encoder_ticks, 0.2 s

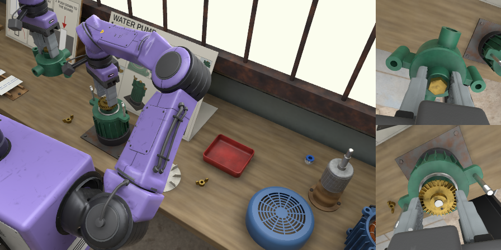R joints 124 6 69 90 99 91 -112, 435 61 173, 0 0 -100, -37 -93 0, 47. L joints 154 52 47 110 -18 -111 79, 436 253 269, 0 0 -100, 0 -100 0, 31. Torso joints 675. Base. Camera -149 -490 863, 62 30 -72, 46 -89 2
3463,2113,2833,3071,3172,3078,774,47,3796,2645,2580,3295,1842,784,2951,31,675,0,0,2048

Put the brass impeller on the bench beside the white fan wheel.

3459,2114,2832,3077,3169,3070,782,47,3799,2644,2581,3294,1846,781,2952,21,675,0,0,2048
